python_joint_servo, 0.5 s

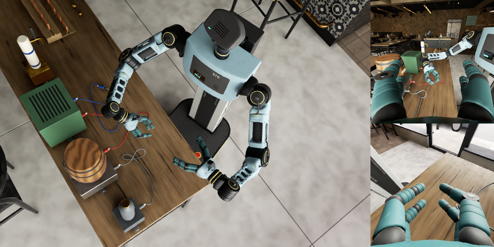R joints 30 36 -32 92 100 -91 11, 421 -97 138, -30 76 -57, 93 37 0, 26, tips 19 -21 131, 19 21 131, -19 21 131, -19 -21 131. L joints 42 35 -11 90 -53 90 -146, 473 143 405, -15 -99 -7, -99 15 -2, 112, tips 19 66 131, 19 -66 131, -19 -66 131, -19 66 131. Torso joints 690. Base. Camera 916 272 1683, -38 -15 -91, -59 80 12
right.servo_j([0.526, 0.636, -0.562, 1.607, 1.750, -1.592, 0.198])
right.gripper.move(0.026)
right.move_thumb(0.019, -0.021, 0.131)
right.move_index(0.019, 0.021, 0.131)
right.move_middle(-0.019, 0.021, 0.131)
right.move_ring(-0.019, -0.021, 0.131)
left.servo_j([0.727, 0.615, -0.193, 1.570, -0.917, 1.579, -2.555])
left.gripper.move(0.112)
left.move_thumb(0.019, 0.066, 0.131)
left.move_index(0.019, -0.066, 0.131)
left.move_middle(-0.019, -0.066, 0.131)
left.move_ring(-0.019, 0.066, 0.131)
torso.move(0.690)
base.move(0.000, 0.000, 0.000)

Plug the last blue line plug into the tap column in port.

right.move_middle(-0.019, 0.022, 0.131)
left.servo_j([0.727, 0.615, -0.193, 1.569, -0.916, 1.580, -2.555])
base.move(-0.038, -0.149, -0.024)
